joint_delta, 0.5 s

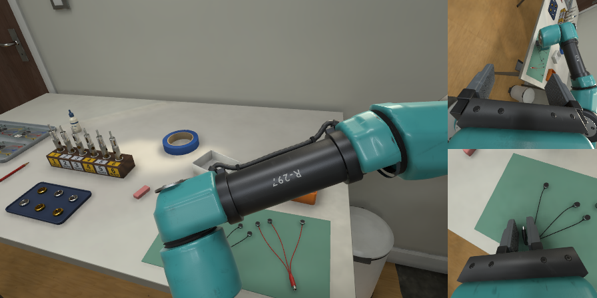R joints -24 88 29 112 -72 96, 819 87 804, 48 -55 -68, -75 -66 0, 18. L joints 23 3 137 126 18 60, 454 312 1029, 79 -15 -60, 28 -78 56, 94. Camera 599 346 1236, 40 -74 -55, -90 -43 -8

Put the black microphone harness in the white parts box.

R500500500500500500482
